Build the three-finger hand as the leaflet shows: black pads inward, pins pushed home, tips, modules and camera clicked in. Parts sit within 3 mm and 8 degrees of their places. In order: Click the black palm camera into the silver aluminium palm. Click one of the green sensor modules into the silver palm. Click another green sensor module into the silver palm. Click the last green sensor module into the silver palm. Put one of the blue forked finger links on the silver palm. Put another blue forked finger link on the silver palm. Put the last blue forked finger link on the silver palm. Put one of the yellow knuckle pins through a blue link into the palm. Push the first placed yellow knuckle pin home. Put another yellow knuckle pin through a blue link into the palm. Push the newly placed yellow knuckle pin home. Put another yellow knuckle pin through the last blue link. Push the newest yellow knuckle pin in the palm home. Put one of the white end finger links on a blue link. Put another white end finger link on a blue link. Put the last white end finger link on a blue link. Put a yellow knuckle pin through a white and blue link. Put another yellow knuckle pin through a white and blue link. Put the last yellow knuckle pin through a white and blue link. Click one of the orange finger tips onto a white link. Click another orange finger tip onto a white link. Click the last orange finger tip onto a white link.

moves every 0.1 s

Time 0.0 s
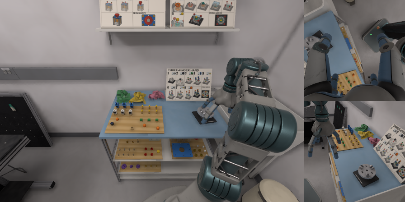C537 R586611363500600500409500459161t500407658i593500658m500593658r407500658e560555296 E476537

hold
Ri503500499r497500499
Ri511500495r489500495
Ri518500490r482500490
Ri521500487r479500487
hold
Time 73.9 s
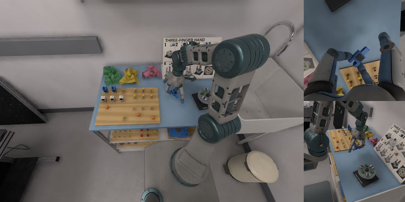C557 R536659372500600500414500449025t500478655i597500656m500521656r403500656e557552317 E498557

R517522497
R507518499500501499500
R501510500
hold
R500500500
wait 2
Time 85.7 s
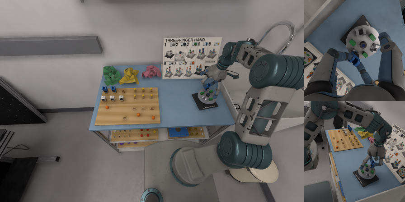C557 R593652381494600505403495477021t500480654i597500656m500519656r402500655e587561311 E498557

hold
hold
R500500500
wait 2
Rt500513494m500477487
Rt500502499m500496498
Rt500498500m500502500
Rt500497500m500504500
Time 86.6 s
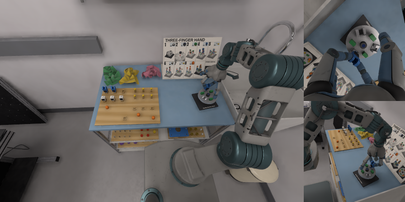C557 R593653381494600505403495477024t500478655i597500656m500521656r402500655e587561311 E498557

hold
R500499500
R500490500t500499500i502500499m500502500r498500499
R500481500t500498501i513500493m500504501r487500493
R496481500t500496502i515500491m500505501r482500489
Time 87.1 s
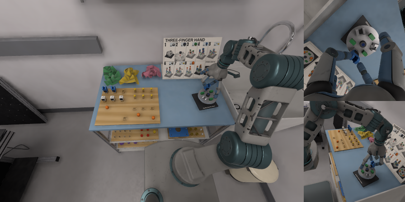C557 R593649381494600505403495477030t500476655i600500655m500525656r399500654e587560310 E498557

R489486501500499500500t500496502i515500491m500504501r483500489
R476492503500498500500i514500490m500503501r485500489
R462495505500496500500t500498501i511500492r490500492
R448498506500492499500i509500493
R440500506499487499500i506500495r496500497
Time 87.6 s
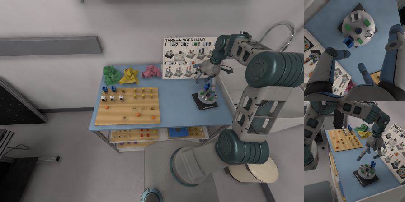C557 R577645383494600505405496470039t500471657i620500641m500529657r378500640e581558311 E498557

R437501505499484498500e475503511
R437502505499482498500i502500498
R437503504499482498500
R436504505499481498500
R436504505499481499500
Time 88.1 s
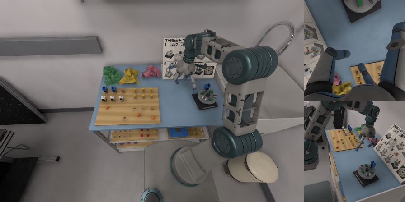C557 R544646385497600501419498442039t500471657i624500638m500529657r376500638e566559318 E498557

R437504503498481499500
R437505502499482499500
R436506503499482499500e465512518
R436506502500482499500e463514517
R437507502500482500500e462515518
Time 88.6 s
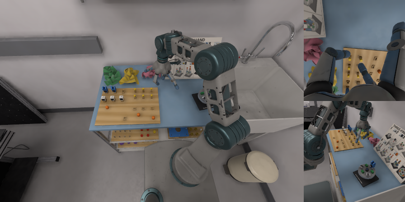C557 R511649386500600498442498418039t500471657i624500638m500529657r376500638e548565328 E498557

R437507502500482500500
R437507502501482501500
R437507501501483501500
R437507500502483501500
R437508501502483501500
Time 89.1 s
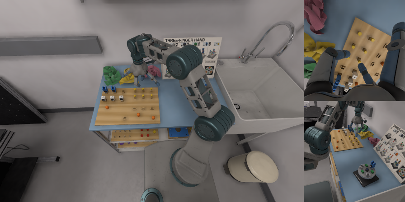C557 R477652387500600499471499404039t500471657i624500638m500529657r376500638e526572336 E498557

R437508501501483501500
R437508501501483500500e452525510
R437509500502484500500
R442509500501488500500
R448509500501492501500
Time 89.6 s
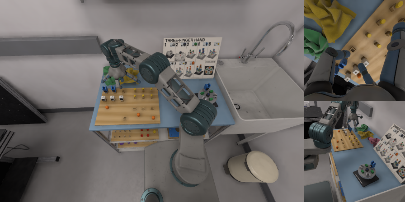C557 R445657387500600500500500400039t500471657i624500638m500529657r376500638e500584342 E498557

R459508501501496501500
R469507500
R482509501
R492510501
R499507501
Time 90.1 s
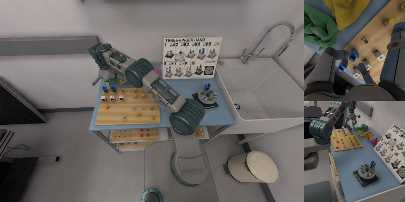C557 R431662387500600500503500400039t500471657i624500638m500529657r376500638e488591343 E498557

hold
hold
R500499500
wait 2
Rt500501500m500499500
Rt500507497i498500502m500489496r501500501
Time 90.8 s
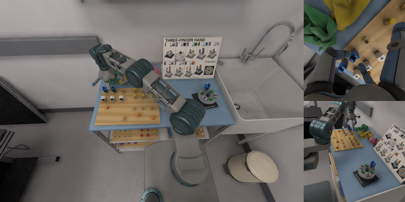C557 R431662387499600500503500400038t500471657i624500638m500529657r376500638e488591342 E498557

Rt500503500i501500500m500497500r500500499
Rt500509496i497500502m500485494r501500501
Rt500499502i501500499m500502502r499500499
Rt500506498i498500502m500490496r502500502
R500501500t500495502i502500498m500506503r500500499
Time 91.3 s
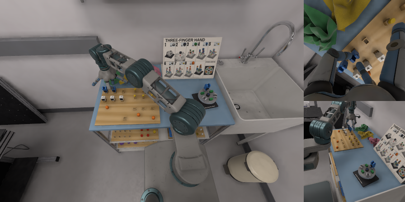C557 R431662387499600500503500400021t500478656i623500639m500518655r377500639e488591342 E498557

R500507500500500499500t500497501i501500499m500506502
R501513500m500508503
R500515500r499500499
R501513500r501500502
R500507500
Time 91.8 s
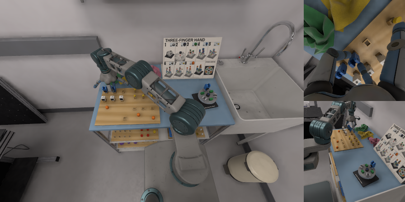C557 R431668387500600500503500400032t500474657i624500638m500525657r377500638e487593343 E498557

Rr499500500
hold
hold
Rt500504500m500496500
hold
Rt500504500m500496500
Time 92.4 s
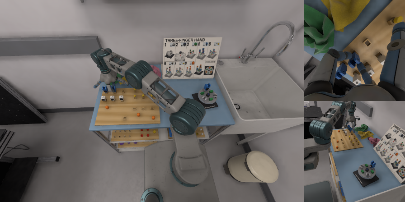C557 R431668387500600500503500400026t500478657i624500638m500522657r376500638e487594343 E498557

Rt500504500m500495500
Rt500504500
Rt500502499m500496498
Rt500510494i496500504m500483491r503500502
Rt500518489i494500505m500471482r506500505
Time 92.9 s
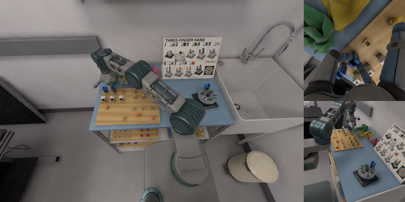C557 R431668387500600500503500400017t500482656i623500639m500518656r377500639e487594343 E498557

Rt500522487i493500506m500467478r507500506
Rt500523486i493500505m500464475r507500505
R500495500t500523486i493500505m500464474r507500505
R500487500i493500505r507500505
R505478499500501500500i493500505r507500505e505493499
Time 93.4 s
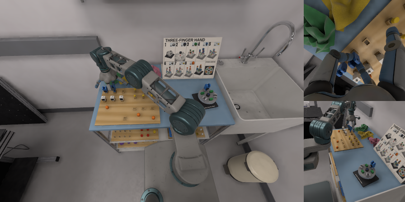C557 R431665387500600500503500400015t500483655i612500647m500517656r387500647e487592343 E498557

R515472498500504500500i493500505r507500505
R530471496500511500500i493500504r507500504
R545473494500522499500i493500504r507500504
R554478493500533499500i493500504m500464473r508500504
R556482493500541499500i493500504r507500504
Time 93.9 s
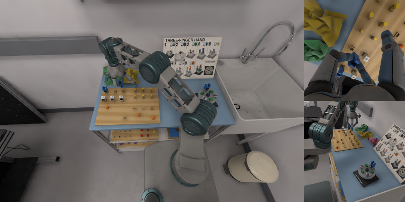C557 R451651385501600501466501406015t500483655i602500654m500517656r398500653e503580339 E498557

R556485493499546498500
R555487493499548498500e542483489
R555489493499548497500e540484488
R556489493499548497500e538483488
R555490493500548497500e536483487
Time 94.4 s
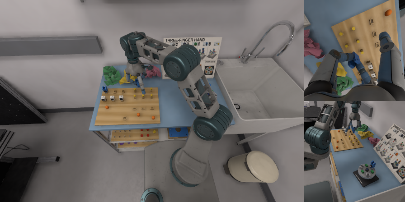C557 R480645381504600499407503465015t500483655i598500656m500517656r401500655e525569332 E498557

R555491494500548497500e536486487
R557492493500547496500e534488487
R557493493500547496500
R557493493501547496500
R557493493502547495500
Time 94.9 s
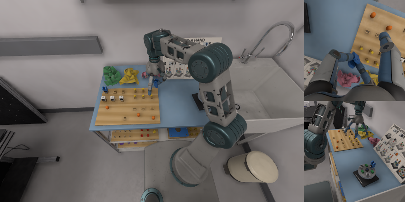C557 R510641377508600496413509548015t500483655i598500656m500517656r401500655e544562324 E498557

R558494493502547495500
R557494492502547495500
R558495492502547495500
R559496491503547494500
R559497491503547494500e524499485
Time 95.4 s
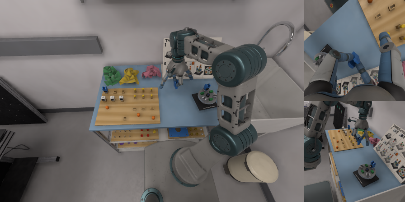C557 R540639373512599492481510598015t500483655i598500656m500517656r401500655e559557315 E498557

R558498491503546494500
R559500490503546494500
R558501490503546493500
R558503490502542494500
R557506489502535495500
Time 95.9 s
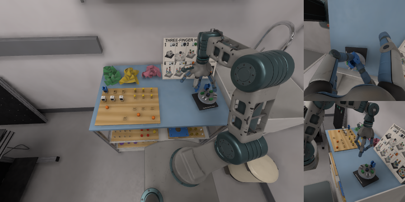C557 R571639368513598487559503581015t500483655i598500656m500517656r401500655e570557309 E498557

R550511489501525496500
R540515490500515497500
R525518493500506498500
R512518496500502499500
R503514498
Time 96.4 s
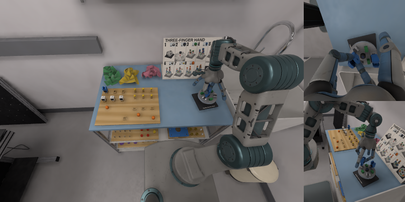C557 R586647364514598484574500568015t500483655i598500656m500517656r401500655e577558307 E498557

hold
hold
hold
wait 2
R499501500501500499500
hold
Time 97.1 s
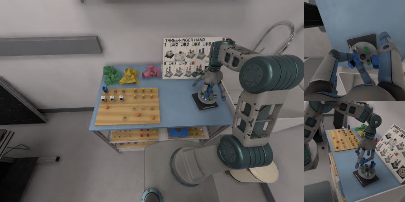C557 R586648364514598485574499568015t500483655i598500656m500517656r401500655e577558307 E498557

R499502500
R499503501
R498503502
R497502503
R498502502502500501500
